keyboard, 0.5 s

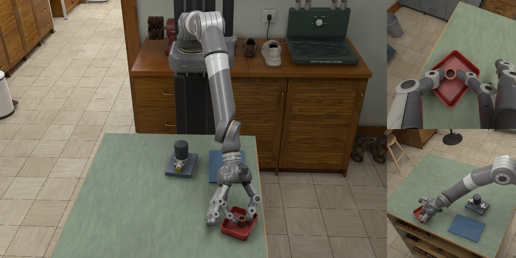R 132 957 966, 12 71 -70, -97 -7 -24, 21, tips 0 -26 175, 30 100 175, 0 19 178, -30 95 176. Camera 996, -1 54 84, 100 2 0

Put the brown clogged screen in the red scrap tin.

> r29 w2 z31 thumb 0 -19 1 index 0 14 -8 middle 0 22 1 ring 0 17 -10
